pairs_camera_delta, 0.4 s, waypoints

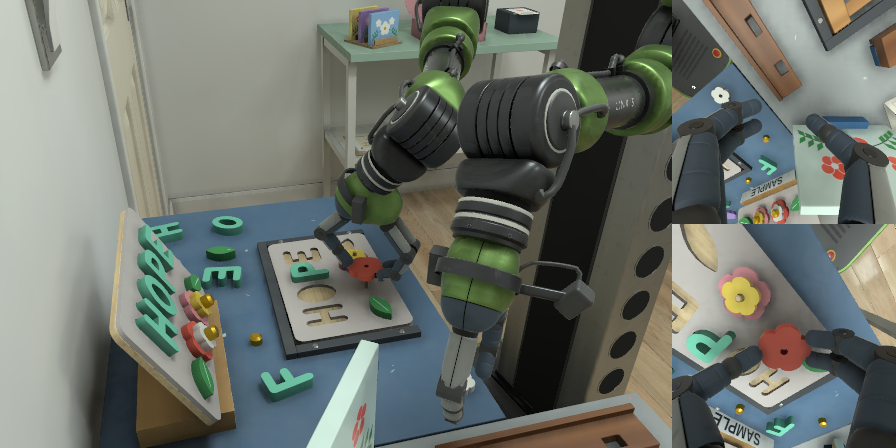R 42 67 824, 0 87 50, 93 19 -32, 39, tips 0 -29 129, 12 27 131, -12 27 131. L 115 143 529, 0 87 50, -43 45 -78, 45, tips 0 32 145, 12 -31 146, -12 -31 146. Base. Camera 1268, 0 -87 -50

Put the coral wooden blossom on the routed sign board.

R: position x=+0 y=+12 z=+6 grip=-15 thumb thumb_x=+0 thumb_y=+4 thumb_z=-1 index index_x=+0 index_y=-3 index_z=-1 middle middle_x=+0 middle_y=-3 middle_z=-1 | L: position x=+0 y=+0 z=+0 grip=+1 thumb thumb_x=+0 thumb_y=+0 thumb_z=+0 index index_x=+0 index_y=+0 index_z=+0 middle middle_x=+0 middle_y=+0 middle_z=+0 | base forward=+0 left=+0 turn_left=+0.0
